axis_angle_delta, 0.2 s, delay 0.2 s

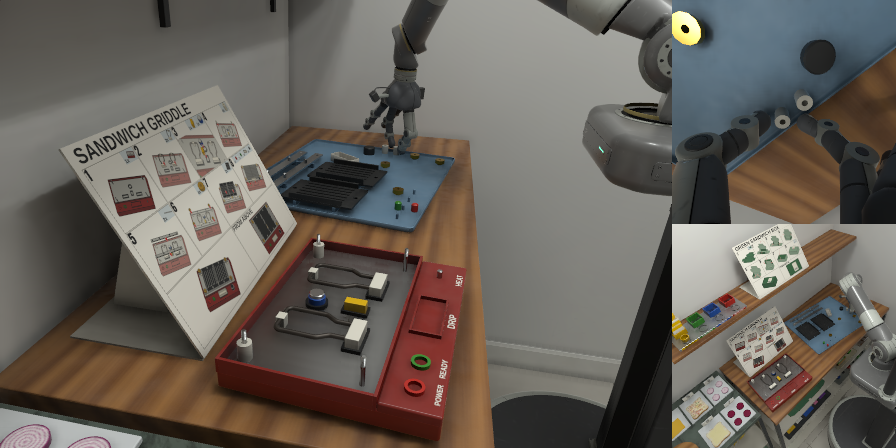R 552 -438 900, 4 -5 -100, 62 -78 7, 29, tips 0 -27 176, 30 125 157, 0 25 178, -30 125 157. Base. Camera 403 980 1301, 20 -89 -42, -97 -23 3

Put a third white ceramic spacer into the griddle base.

position: 0.0 0.0 -0.4; rotation: -0.39 -0.92 0.05 0.1; gripper: 2.4; thumb: 0.0 0.4 0.0; index: 0.0 0.0 0.0; middle: 0.0 -0.3 0.0; ring: 0.0 0.0 0.0
